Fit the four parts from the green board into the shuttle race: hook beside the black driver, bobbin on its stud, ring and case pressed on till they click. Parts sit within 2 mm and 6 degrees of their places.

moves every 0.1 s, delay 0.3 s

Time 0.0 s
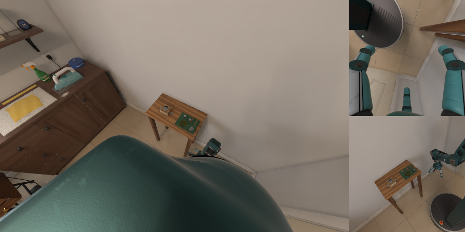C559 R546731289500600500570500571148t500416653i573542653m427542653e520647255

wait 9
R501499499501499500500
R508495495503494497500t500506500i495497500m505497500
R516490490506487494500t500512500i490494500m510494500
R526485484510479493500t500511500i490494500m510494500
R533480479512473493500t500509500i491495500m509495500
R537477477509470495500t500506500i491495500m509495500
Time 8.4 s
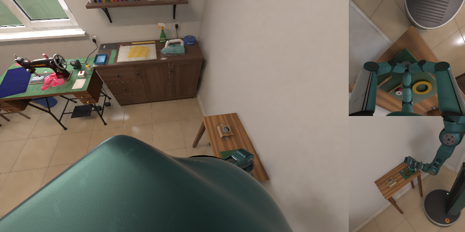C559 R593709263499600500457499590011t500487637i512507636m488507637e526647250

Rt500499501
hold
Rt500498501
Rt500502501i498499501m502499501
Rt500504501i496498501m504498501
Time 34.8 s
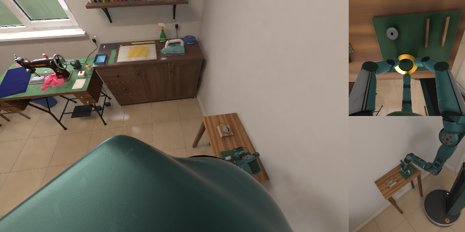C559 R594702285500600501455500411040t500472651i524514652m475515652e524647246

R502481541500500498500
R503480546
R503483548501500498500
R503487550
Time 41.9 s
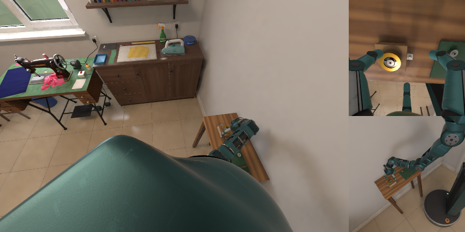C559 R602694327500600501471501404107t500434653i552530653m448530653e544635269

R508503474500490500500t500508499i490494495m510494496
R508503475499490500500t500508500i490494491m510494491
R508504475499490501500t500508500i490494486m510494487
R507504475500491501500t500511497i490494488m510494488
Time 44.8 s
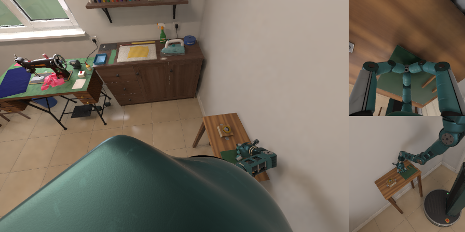C559 R612709294500600500516500401012t500486636i512507636m488507636e554634256

hold
Rt500499500i496498500m504498500
Rt500500499i499500499m501500499
Rt500503498i496498497m504498497
hold
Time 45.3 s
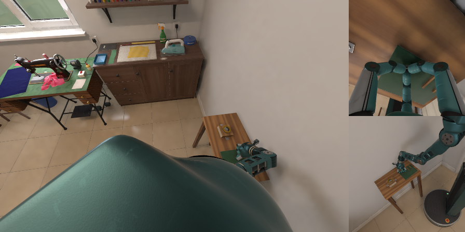C559 R612709294500600500516500401007t500488637i510506637m490506637e554634256

R499501499
R499499499
R500497499
R500495500i495497497m505497497
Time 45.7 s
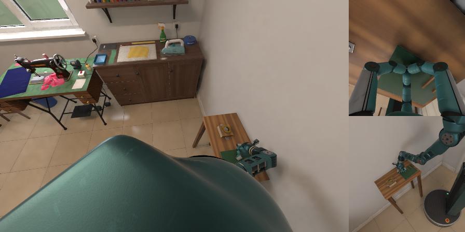C559 R611709294500600500516500401007t500488636i510506636m490506636e554634256

R500493500t500504497i495497496m505497496
R499492500
R500490500t500505497i493496495m507496495
R500491500
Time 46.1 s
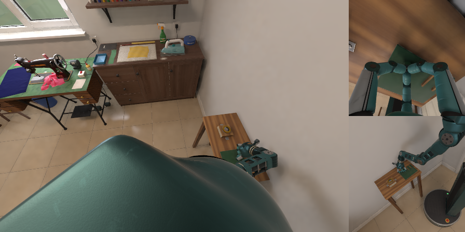C559 R611707294500600500516500401006t500488636i510506636m490506636e553634256

R500494500t500506496i492496494m508496494
R500498500
hold
hold
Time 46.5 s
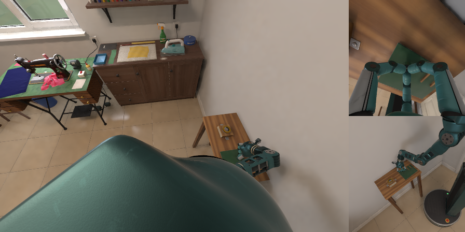C559 R611704294500600500516500401006t500489636i510506636m490506636e552635255

R497494511500500499500
R493487523501500498500
R489482535501500496500
R486479543501500495500i491495494m509495494
R484481549501500495500
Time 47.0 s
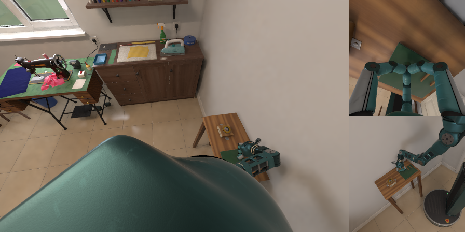C559 R610702297501600500516500401006t500489636i510506636m490506636e551635257

R484485551501500495500
R484491552501500494500
R485496551501500494500
R486503545501500496500
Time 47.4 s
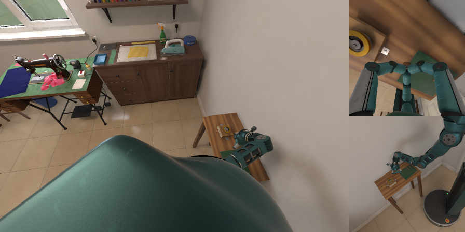C559 R605694315508600501516500401006t500489636i510506637m490506637e546636265

R488507537501500496500
R492511523
R496512511
R500508503
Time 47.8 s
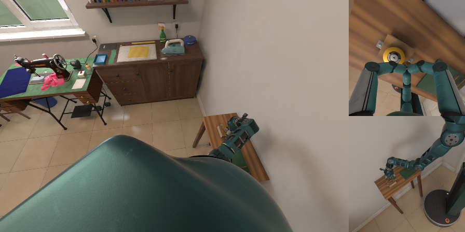C559 R599693336515599502516500401006t500489636i510506637m490506637e544633274

hold
hold
hold
hold
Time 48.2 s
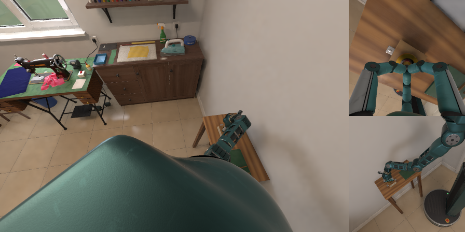C559 R598697340516599502516500401006t500489636i510506637m490506637e544632276

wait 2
R498501499500500499500i491496493m509496493
R497502498
R497502498499500499500
R499501500
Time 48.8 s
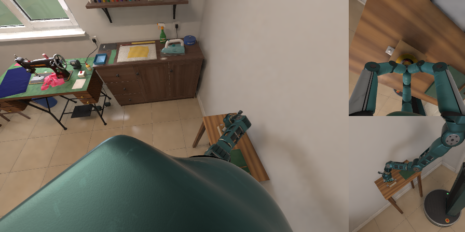C559 R598697340517599503516500401006t500489636i510506637m490506637e544633275

R500502500500500499500
R501503500
R501502500
R502501501
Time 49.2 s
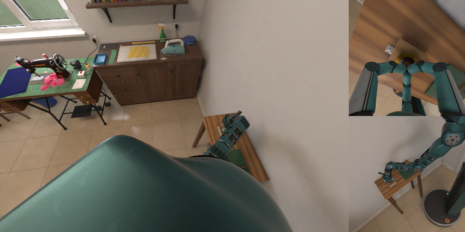C559 R597698340518598502516499401006t500489636i510506637m490506637e543633275

R502502500
R501503500i491496493m509496493
R499503500i491496492m509496493
R498503499i491496492m509496493
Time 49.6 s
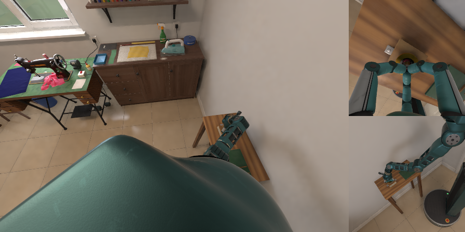C559 R598699340519598502516499401006t500489636i510506637m490506637e543633275

R498504499499500502500i490496493m509496493
R499504499499500505500i490496493m509496493
R500505500498500508500i490496493m509496493
R501506500498500510500i491496493m509496493
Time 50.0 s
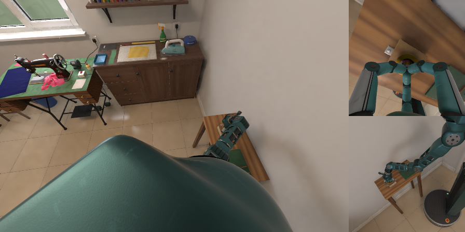C559 R598699340519598503516499401006t500489636i510506636m490506636e543633276

R502506500498500510500i491496494m509496494
R502507500498500509500i491496494m509496494
R501507499499500506500i491496494m509496493
R500507499i491496494m510496493
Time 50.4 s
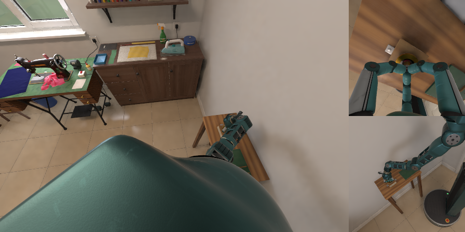C559 R598699341508600501516500401006t500489635i510506636m490506636e550627280

R500508499i491496495m510496493
R500509499i491496495m510496493
R500512499i491497496m510496493
R500514499i491497496m510496493
